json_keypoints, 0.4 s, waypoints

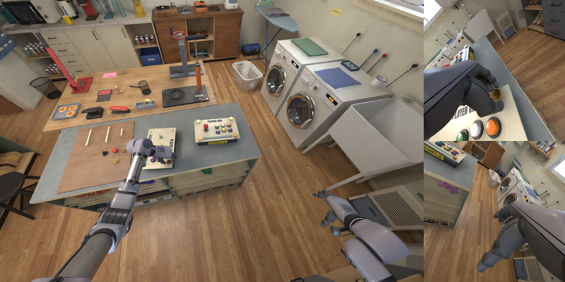R 399 -420 194, 0 0 -100, 100 0 0, 96, tips 15 -12 123, 26 105 124, 5 106 125, -16 106 122, -40 102 103. L 524 338 74, -1 1 -100, -42 91 2, 32, tips 16 -23 124, 23 -70 125, 5 -69 125, -12 -42 60, -27 -38 56. Base. Head 11 57. Camera 228 14 855, 53 11 -84, 20 -98 0
{"right": {"points": [398.7, -420.2, 313.6, 340.6, -420.0, 193.7, 456.6, -420.0, 193.5], "thumb": [15.0, -12.1, 123.1], "index": [25.9, 105.4, 124.4], "middle": [5.0, 106.3, 125.3], "ring": [-16.1, 106.2, 121.7], "little": [-39.7, 102.0, 103.2]}, "left": {"points": [524.5, 336.0, 193.7, 512.9, 361.3, 74.2, 534.6, 314.1, 73.3], "thumb": [15.6, -22.6, 124.0], "index": [22.6, -70.3, 124.9], "middle": [5.0, -68.8, 124.6], "ring": [-11.6, -42.0, 60.4], "little": [-27.1, -37.7, 56.3]}, "base": [0.0, 0.0, 0.000], "head": [0.200, 0.999]}

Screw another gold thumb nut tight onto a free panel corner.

{"right": {"points": [398.4, -420.6, 313.7, 340.4, -420.5, 193.7, 456.4, -420.5, 193.7]}, "left": {"points": [523.7, 337.2, 194.1, 498.7, 344.0, 74.2, 548.4, 330.0, 74.1], "thumb": [14.8, -23.6, 124.0], "index": [22.4, -69.8, 124.9], "middle": [5.0, -70.0, 125.6], "ring": [-11.5, -39.6, 65.7], "little": [-27.1, -37.7, 59.3]}, "head": [0.197, 1.000]}
